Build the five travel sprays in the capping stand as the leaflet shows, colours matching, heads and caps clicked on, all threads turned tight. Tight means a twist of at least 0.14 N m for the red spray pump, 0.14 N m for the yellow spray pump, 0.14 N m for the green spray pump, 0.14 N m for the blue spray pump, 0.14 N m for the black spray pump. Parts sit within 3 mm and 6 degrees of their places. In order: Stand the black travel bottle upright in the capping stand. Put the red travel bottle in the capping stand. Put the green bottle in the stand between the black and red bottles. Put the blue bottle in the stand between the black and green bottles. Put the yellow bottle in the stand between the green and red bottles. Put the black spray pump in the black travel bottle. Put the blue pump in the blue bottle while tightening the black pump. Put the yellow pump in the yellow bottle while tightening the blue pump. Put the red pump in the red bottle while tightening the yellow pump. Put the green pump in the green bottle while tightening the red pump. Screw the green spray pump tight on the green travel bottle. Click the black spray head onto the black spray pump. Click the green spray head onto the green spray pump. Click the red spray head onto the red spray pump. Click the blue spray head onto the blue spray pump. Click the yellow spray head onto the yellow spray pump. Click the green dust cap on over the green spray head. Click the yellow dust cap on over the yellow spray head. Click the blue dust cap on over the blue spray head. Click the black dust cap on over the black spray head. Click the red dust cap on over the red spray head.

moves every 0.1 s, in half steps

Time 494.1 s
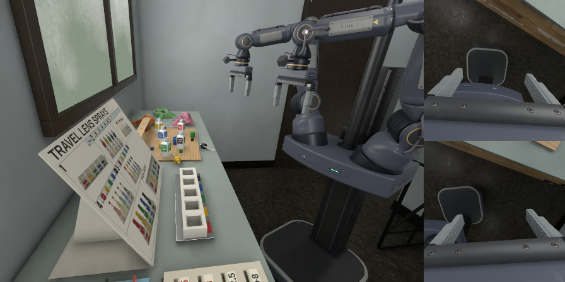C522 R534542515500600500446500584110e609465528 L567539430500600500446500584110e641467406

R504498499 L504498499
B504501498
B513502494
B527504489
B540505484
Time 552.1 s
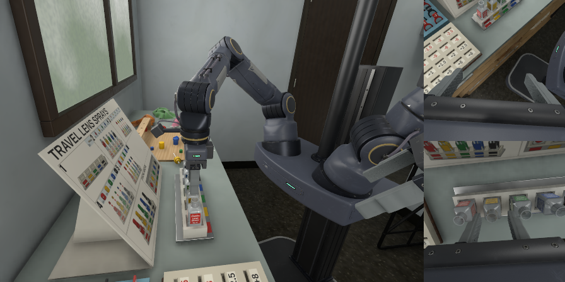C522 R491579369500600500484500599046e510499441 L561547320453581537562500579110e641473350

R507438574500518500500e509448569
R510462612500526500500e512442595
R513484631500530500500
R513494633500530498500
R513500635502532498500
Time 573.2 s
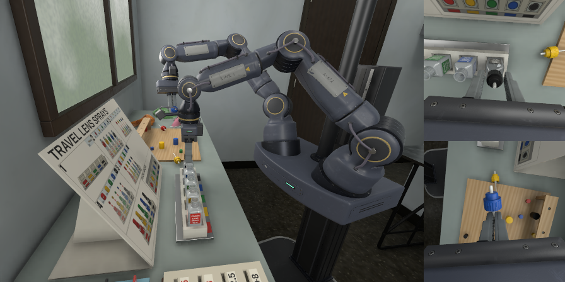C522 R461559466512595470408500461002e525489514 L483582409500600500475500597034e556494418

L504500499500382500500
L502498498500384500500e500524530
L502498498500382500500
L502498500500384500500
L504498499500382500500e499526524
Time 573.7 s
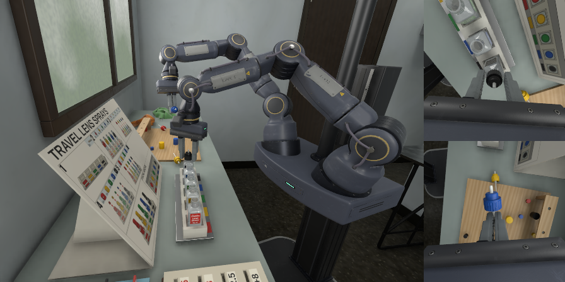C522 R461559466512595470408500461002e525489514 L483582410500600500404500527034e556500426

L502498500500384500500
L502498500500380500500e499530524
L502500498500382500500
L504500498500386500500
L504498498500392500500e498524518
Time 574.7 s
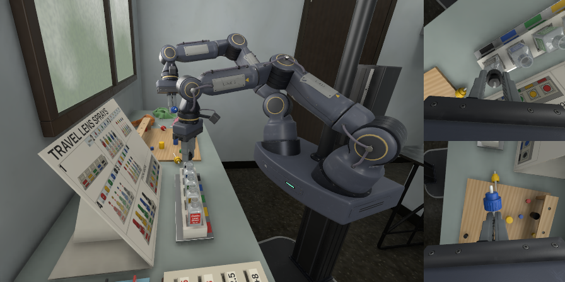C522 R461559466512595470408500461002e525489514 L483582410501600500457501410026e556509433

hold
hold
hold
L502500500500538500500
L502500500500578502500e499488490
L502500498500604502500
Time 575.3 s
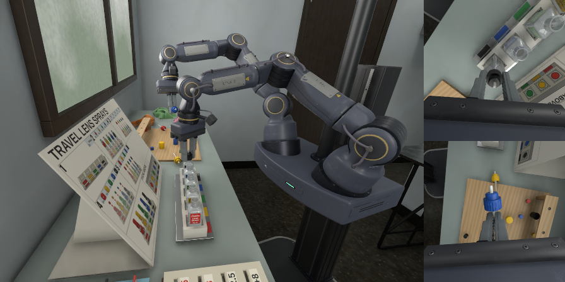C522 R461559466512595470408500461002e525489514 L483582410500600500428500431026e556508432

L502500498500614502500
L502500498500618500500e497480480
L502500498500620500500
L502500498500618500500
L502500498502620500500e497480476
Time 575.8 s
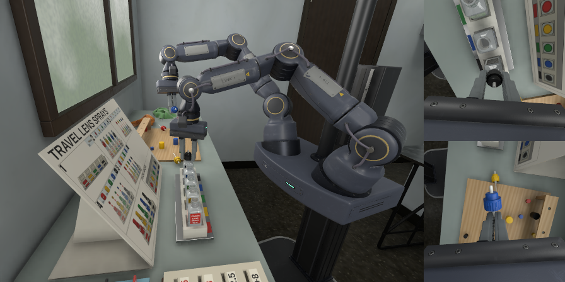C522 R461559466512595470408500461002e525489514 L483582410501600500404501529026e556501426

L502500498502618502500
L502500500500618502500
L502500500500620502500
L502500500500620500500e494484472
L502500500500620500500
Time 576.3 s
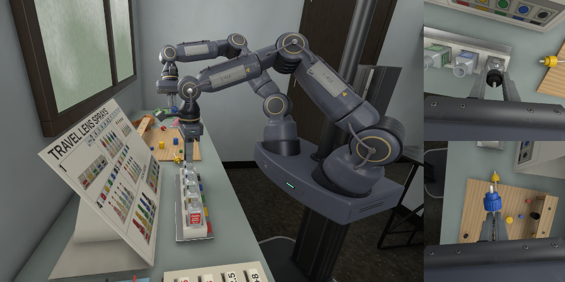C522 R461559466512595470408500461002e525489514 L483582410501600500480500598026e556495419

L502500500500618500500
L504502498502618500500e494484467
L504502498502620500500
L504502498500620500500
L504502499500620500500
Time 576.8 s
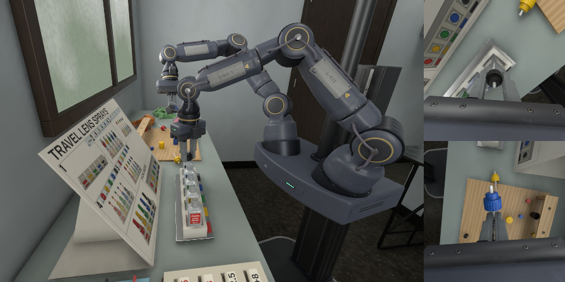C522 R461559466512595470408500461002e525489514 L483582410500600500576500565026e554491410

L504502498500618500500e492492467
L504502498500618500500
L504502498500620500500
L502502498500620500500e489496463
L502502498500618500500
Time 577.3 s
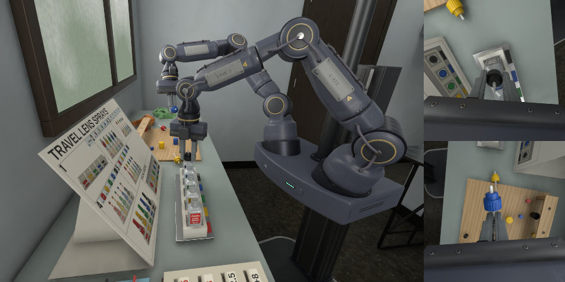C522 R461558466512595470408500461002e525489514 L483582410500600500593500464026e552488400

L504502498500618500500
L504502498500620500500e489502463
L502502498502620500500
L502502498500610500500
L504502498500596500510e491504475
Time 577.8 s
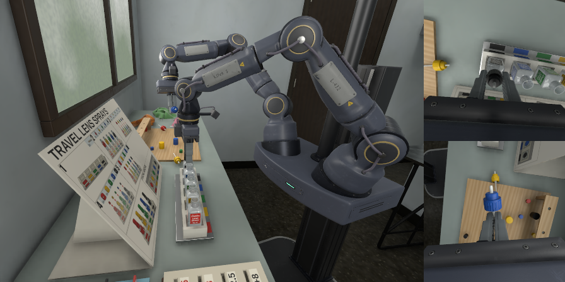C522 R461559466512595470408500461002e525489514 L483583410501600500518500402026e550488390

L504502498500558502508
L502502498500522500500
hold
hold
L504498499
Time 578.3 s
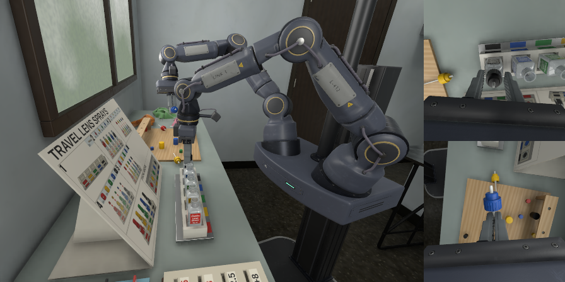C522 R461559466512595470408500461002e525489514 L483583409501600500500500400034e549489389

hold
hold
hold
L502498500500464500500
L502498500500426500500
L504498499500400500500
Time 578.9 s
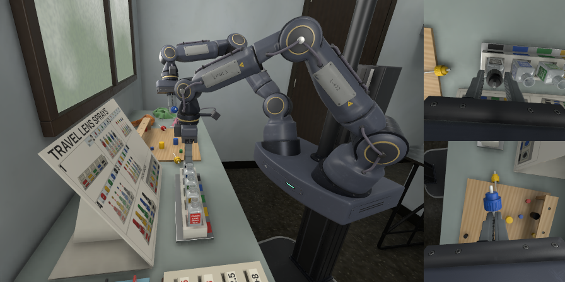C522 R461559466512595470408500461002e525489514 L483583410501600500525500403034e550488391

L504498498500390500500e509500537
L502498498500388500500
L502498500500386500500
L502498500498386500500
L504498499498386500500e508508543
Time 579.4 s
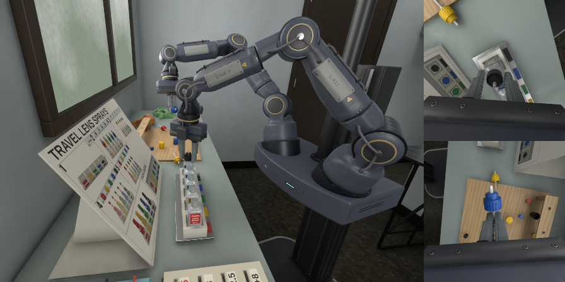C522 R461559466512595470408500461002e525489514 L483583409500600500595500469034e552488400

L504498499500386500500
L504498498500388500500
L502498498500396500500e505512536
L502498500500412500481
L502498500500446500500
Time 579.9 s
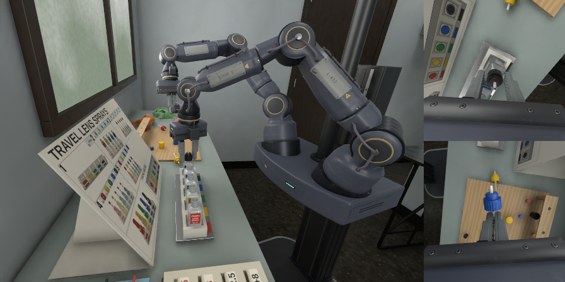C522 R461558466512595470408500461002e525489514 L483583410500600500581500559034e554490409

L502498498500478500500
hold
L504500499500500500500
hold
L504500499500506500500
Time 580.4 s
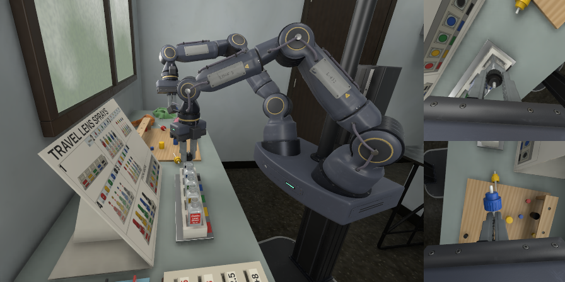C522 R461559466512595470408500461002e525489514 L483582410500600500574500567026e554491410

L502500498500534500500
L502500498500564500500
L504500498500586500500
L504500498500598500500e493494473
L504500498500602500500
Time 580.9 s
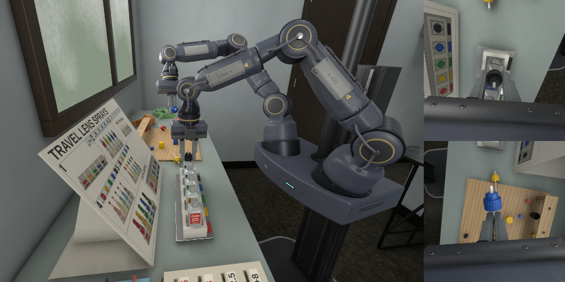C522 R461558466512595470408500461002e525489514 L483583410500600500599500515026e553489404

L502502498500602500500
L502502498500604500500
L502502498500604500500e490500471
L504502498500602500500
L504502498500600500500
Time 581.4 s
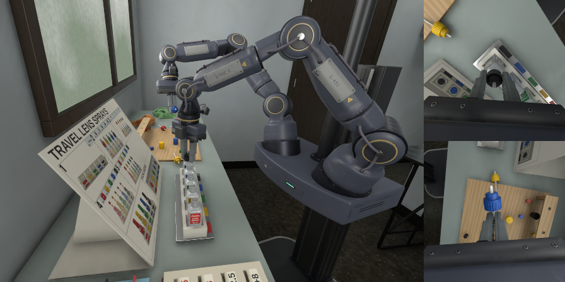C522 R461558466512595470408500461002e525489514 L483583410500600500572500430026e551488396

L502502498500596500500
L504502499500582500500e491506479
L504502499500556500500
L504502499500528500500
hold
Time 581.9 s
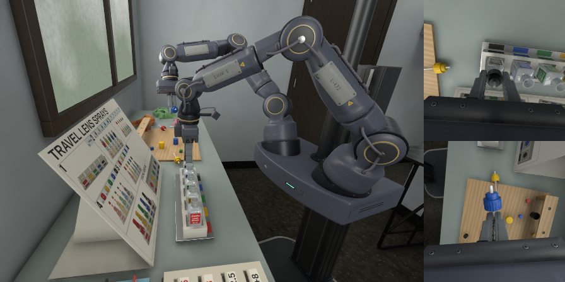C522 R461559466512595470408500461002e525489514 L483583410500600500521500402026e550488390

hold
L504502499500502500514
hold
hold
hold
hold
